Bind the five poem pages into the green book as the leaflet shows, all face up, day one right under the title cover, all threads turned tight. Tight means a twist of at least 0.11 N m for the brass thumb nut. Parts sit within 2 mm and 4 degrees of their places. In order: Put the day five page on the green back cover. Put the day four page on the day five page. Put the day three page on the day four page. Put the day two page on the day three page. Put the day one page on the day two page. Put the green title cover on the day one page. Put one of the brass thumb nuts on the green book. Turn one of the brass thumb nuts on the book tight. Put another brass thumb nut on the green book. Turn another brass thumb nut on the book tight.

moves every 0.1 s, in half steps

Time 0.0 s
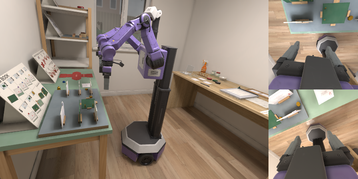C522 R437573556500600500487500599094e476498627 L467580454500600500487500599094e514479506

hold
R500496500 L500496500
R500486500e500486500 L500486500e500486500
R500470500e500470500 L500470500e500470500
R500454500e500454500 L500454500e500454500
R502442501e502448501 L502442501e503448502
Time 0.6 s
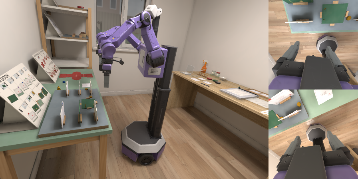C522 R437569556500600500487500599094e476493627 L467575454500600500487500599094e514475506

R502438501e502446501 L502438501e505446504
R500442500e502446501 L500442500e503448502
R500448500e500448500 L500448500e500450500
R500450500e500450500 L500450500e498450499
R500448500e500450500 L500448500e500450500
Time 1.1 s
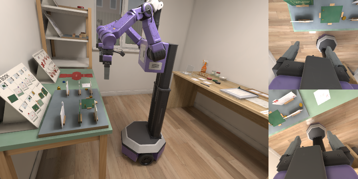C522 R437556556500600500487500599094e476481627 L467563454500600500487500599094e515463507

R500450500e500450500 L500450500e500450500
R500450500e500450500 L500450500e500450500
R500452500e500450500 L500452500e498450499
R500450500e500450500 L500450500e500450500
R500452500e500450500 L500452500e498450499
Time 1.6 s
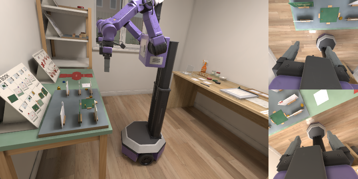C522 R437545556500600500487500599094e476470627 L467552454500600500487500599094e515452507

R500460500e497452500 L500460500e495452496
R502476501e497466500 L502476501e495464496
L502490501
L500498500
hold
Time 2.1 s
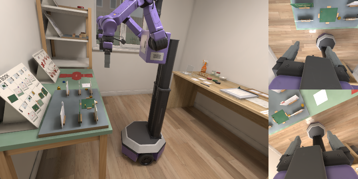C522 R437540556500600500487500599094e476464627 L467546454500600500487500599094e514445506

hold
hold
R500498500
B500500504
B500500511
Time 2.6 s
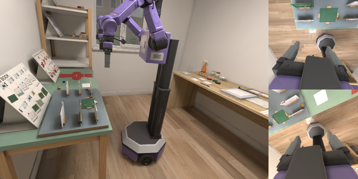C522 R437540555500600500486500599094e475464627 L467546454500600500486500599094e514445506

B500500520
B500500528
L503500497 B500500535
B500500542
R501498499 B500500549
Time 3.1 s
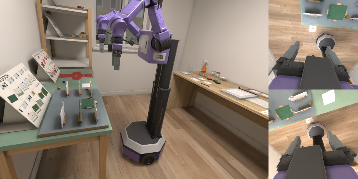C522 R440540541500600500475500597094e470464618 L482546444500600500474500597094e522445502

L503500500 B500500556
B500500563
R501500499 B500500568
R503500497 B500500573
L502498499 B500500576
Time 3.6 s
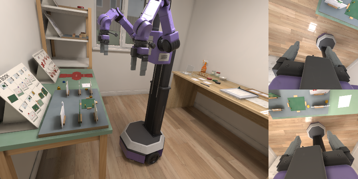C522 R451540513500600500452500588094e462464596 L515546429500600500452500588094e539445495

B500500580
L503498501 B500500583
R500498500 L503500501 B500500586
B500500587
B500500587
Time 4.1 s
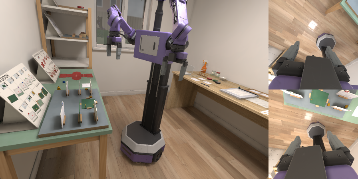C522 R474540483500600500428500569094e459464567 L561546423500600500428500569094e563445493

B500500587
B500500587
R500500502 B500500585
B500500582
B500500579
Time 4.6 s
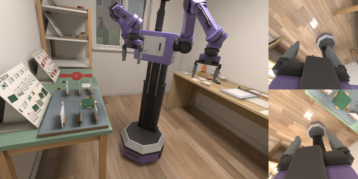C522 R505540462500600500410500544094e466464537 L606546431500600500410500544094e587445498

B500500575
B500500570
B500500565
L498498500 B500500559
B500500553
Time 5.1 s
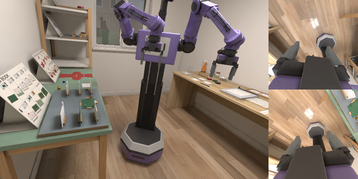C522 R532540452500600500402500522094e477464515 L638546446500600500402500521094e604445508

R498500501 B500500546
B500500539
L498500499 B500500531
L496500500 B500500523
R496500498 B500500515
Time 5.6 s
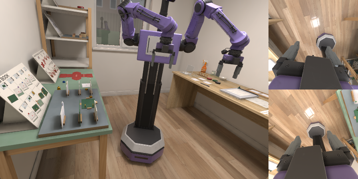C522 R547540450500600500400500510094e485464505 L652546456500600500400500510094e612445514

R496500500 L496498498
B504500502
B512500500
R499500497 B523500500
L499504493 B533500499
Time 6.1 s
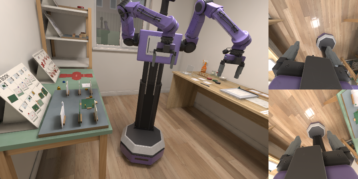C522 R547539445500600499400500509094e486464499 L652546452500600499400500509094e612445510

B543500499
B551500500
B558500500
B563500500
B568500500
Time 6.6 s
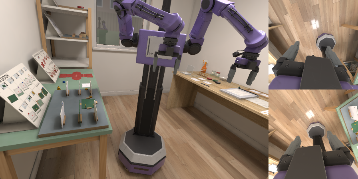C522 R544540416500600500400500509094e483464472 L649546422500600500400500509094e610445483

B571500500
B572500500
B570500500
B568500500
B564500500
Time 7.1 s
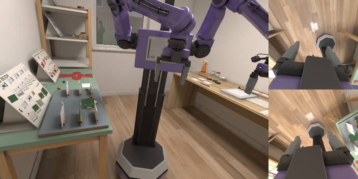C522 R541540379500600500400500509094e480464436 L646546385500600500400500509094e607445447

B559500501
B552500501
B544500500
B534500500
B524500500
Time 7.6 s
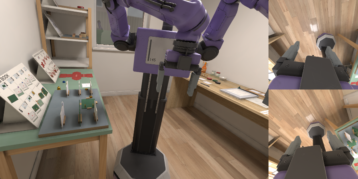C522 R539540355500600500400500509094e478464411 L644547361500600501400500509094e604445421

B514500500
B505500498
B500500491
B499500480
B499500467
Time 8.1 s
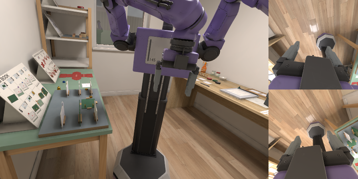C522 R535539354500600500401500513094e476464409 L640546357500600500401500512094e603445417

R494502498 L495500496 B500500456
B500500446
B500500438
R497498501 L497498501 B500500431
B500500425
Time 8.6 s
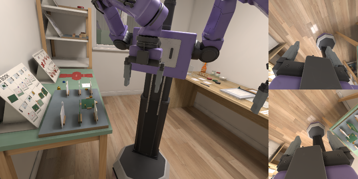C522 R508540360500600500406500534094e464464425 L612546340500600500406500533094e590445407

R498498502 L498498502 B500500420
B500500418
B500500417
B500500419
B500500421
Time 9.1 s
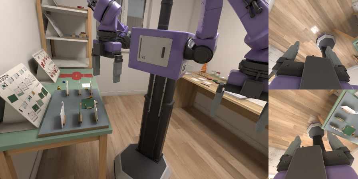C522 R476540377500600500420500560094e453464452 L570546328500600500420500559094e568445398

B500500426
B500500431
B500500439
R502500500 B500500448
L502500499 B500500458
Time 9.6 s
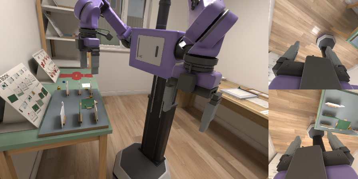C522 R456540396500600500435500576094e450464476 L536546327500600500435500576094e550445396

L504500499 B500500468
B500500480
R503500497 L504500499 B500500492
L504500498
hold
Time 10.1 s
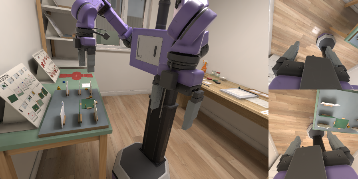C522 R452540400500600500439500579094e450464482 L529546328500600500439500579094e545445396

hold
hold
hold
E498500
E485501
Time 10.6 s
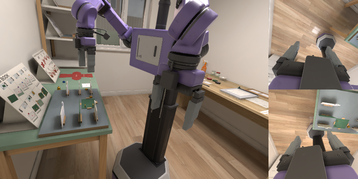C522 R453540400500600500439500579094e450464482 L529546328500600500439500579094e545445396

E461503
E429505
E396507
E369508
E349509
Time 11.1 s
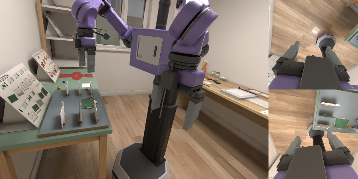C522 R453540400500600500439500579094e450464482 L529546328500600500439500579094e545445396

E340510
E341510
E352510
E373508
E402507
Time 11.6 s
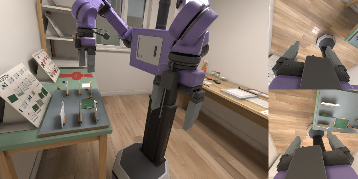C522 R453540400500600500439500579094e450464482 L529546328500600500439500579094e545445396

E437504
hold
hold
hold
hold
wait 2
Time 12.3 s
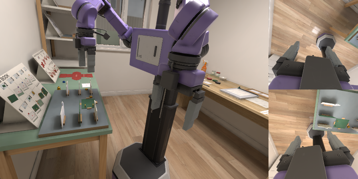C522 R453540400500600500439500579094e450464482 L529546328500600500439500579094e545445396

hold
R498500500
R488500501497502503500
R469502501493504508500
R449504503488508513500
R428506506485510518500e478504529
R409504506480514523500e472506541
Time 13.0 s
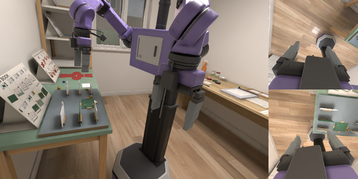C522 R445540401493600494442501581094e448464485 L530546327500600500439500579094e545445396

R392504510475514526500e466510551
R380502512470516529500e466510561
R374502516464514531500e465512571
R373498520457514530500e462516580
R376494521453512529500e463522590
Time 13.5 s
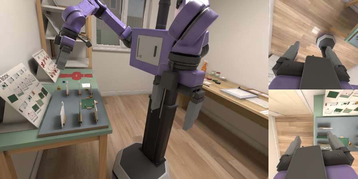C522 R419541403471592473451509586094e441467498 L529546327500600500439500579094e545445396

R388490523446508526500e464530596
R408488518444502523500e468538597
R431484513441496519500
R458478503439490513500
R481472498439486510500e482554584
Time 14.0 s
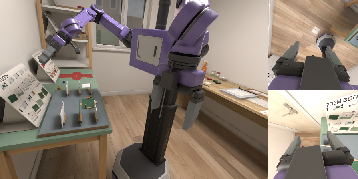C522 R399538407457567439448537577094e434475519 L529546328500600500439500579094e545445396

R503468495442480505500e486554577
R524468497445474500500e491554572
R541474501450468497500e494556567
R553482509458464495500e498560564
R562494521470460492500e502562565
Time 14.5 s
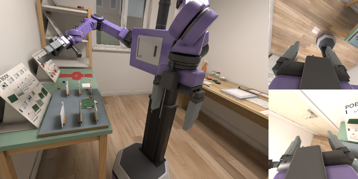C522 R404532407472536411436562545094e432487535 L529546328500600500439500579094e545445396

R569508534479458490500e508560562
R572528546492458490500e512558563
R570548558502460491500e517554560
R563568570515466493500e521552559
R553584581525472494500e527546557
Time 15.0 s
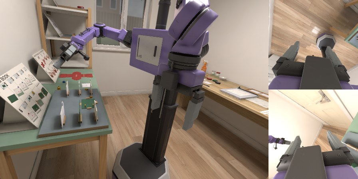C522 R420539417502531405431569521094e435500549 L529546328500600500439500579094e545445396

R538596590536480498500e529544555
R524606597543488501500e534538552
R503610604550496505500e534532550
R487610609553506507500e535530546
R470604613554514511500
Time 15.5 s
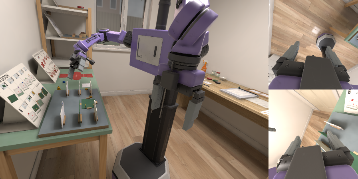C522 R424562439509560420428559536094e443508561 L529546328500600500439500579094e545446396

R459594618552522513500
R448584618551528517500e539520538
R442570617547534520500e536516535
R439554614542536523500e534510531
R438542610538536522500
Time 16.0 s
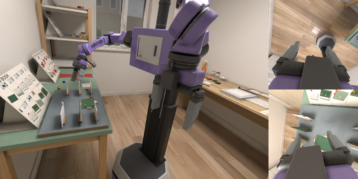C522 R414580465486584448434531568094e452513569 L529546328500600500439500579094e545445396

R441530603534534523500
R445518592528534523500
R450508581524530523500
R458502569519526520500
R467498556514522517500e515496511
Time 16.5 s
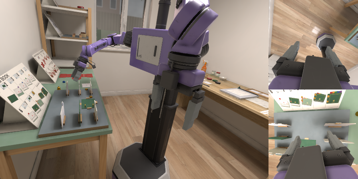C522 R402584486461588472450505587094e458515574 L529546328500600500439500579094e545445396

R477498542509516514500e512496508
R484498528506512509500
R491498514503506505500
R495498505
hold
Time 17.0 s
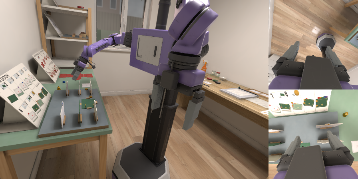C522 R399584492453586480458498591094e460515575 L529546328500600500439500579094e545445396

hold
R507502513500500502460
R517508531499502504460
R529516559497504507467
R541522581494506510500
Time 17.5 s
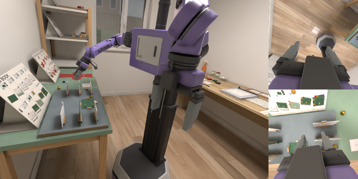C522 R402586498451585480459498591041e466516579 L529546327500600500439500579094e545445396

R548526596492506512500
R551526601493506514500
R551528601495504513500
R549526602495506513500
R548526598494506511500
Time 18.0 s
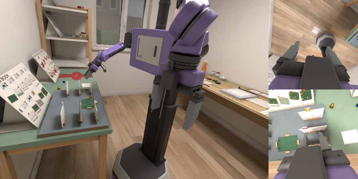C522 R413591521442578478463498593040e498516586 L529546328500600500439500579094e545445396

R545524592494506511500
R538520580494504510500
R530516563495504507500e553466490
R519512541497502505500e523472495
R511508522e508480498
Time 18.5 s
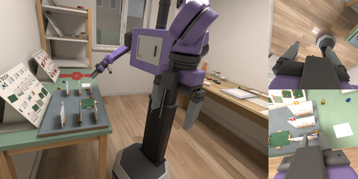C522 R420595535436574477466499594040e516509584 L530546328500600500439500579094e545445396

Re502492500
hold
hold
R498504500500500500493
R496512499
R491522498
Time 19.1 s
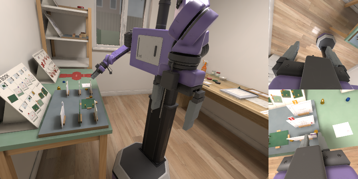C522 R421596536436573477466500594033e516509584 L530546328500600500439500579094e545445396

R489530496
R491530496
R493526495
R496518499
R498510498
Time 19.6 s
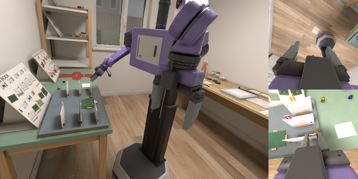C522 R419602535436573477466500594033e514516584 L529546328500600500439500579094e545445396

hold
hold
hold
R500500500500500500467
hold
hold
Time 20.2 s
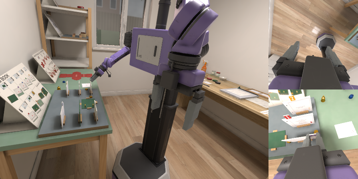C522 R418603535436573477466500594021e514516584 L529546328500600500439500579094e545445396

hold
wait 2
R500492500
R500480500
R499464496500500498500e495462505
R497454488503500493500e475450508
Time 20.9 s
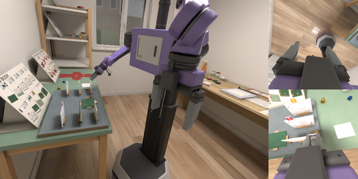C522 R418599535437574477466500594021e513513584 L529546328500600500439500579094e545445396

R491460461507500478500e423442511 Le500500498
R485472432514502460500
R482488410519500449500
R482496400522500444500
R482504393520500444500
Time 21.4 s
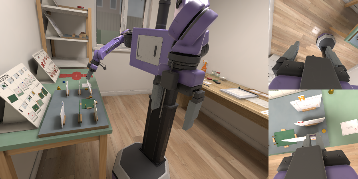C522 R415594519464592487466500594021e486505585 L529546328500600500439500579094e545445396

R485508387520500444500
R486512382519500447500
R486514382519500449500
R486518388519500449500
R490524398519500447500
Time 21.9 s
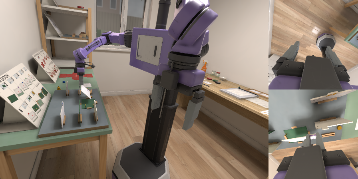C522 R411598494504600502467499594021e448512566 L529546328500600500439500579094e545445396

R499532420518500445500
R505540441518500445500e426536379
R513546466520500444500e447540389
R516550482520500444500
R517552492519500447500
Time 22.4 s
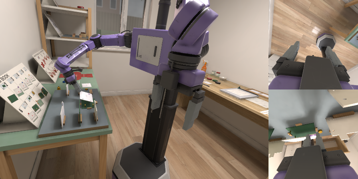C522 R413607484546587517466499594021e430520539 L529546328500600500439500579094e545445396

R516550497518500451500
R514542497515500458500
R510532498511500467500
R506520501508500480500
R504512501504500489500
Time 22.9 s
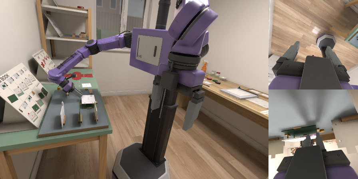C522 R415615483568569525466500594021e428530519 L529546327500600500439500579094e545445396

hold
R500502502502500498500
hold
R500500500
hold
hold
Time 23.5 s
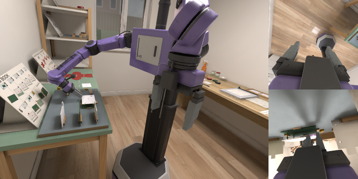C522 R416616484569568525466500594021e428531517 L529546327500600500439500579094e545445396

R500502500
R500504500
R500508500
R500510500
R500512500
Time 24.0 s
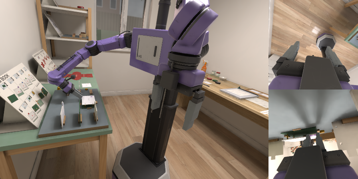C522 R416617484569568525466500594021e429532516 L529546328500600500439500579094e545445396

R500514500
R500518500
R500522500
R500522500
R500518500500500500500
